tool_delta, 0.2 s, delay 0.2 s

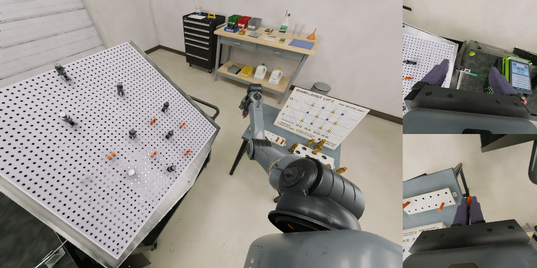R 307 659 685, 3 100 8, -79 -3 61, 10. L -325 272 -187, 0 100 0, -51 0 -86, 94. Base. Head -60 52. Camera 1611, 0 79 61, 100 0 0

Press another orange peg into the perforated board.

R566585444488490506490 L500500500500500500500 B500500500 E501500
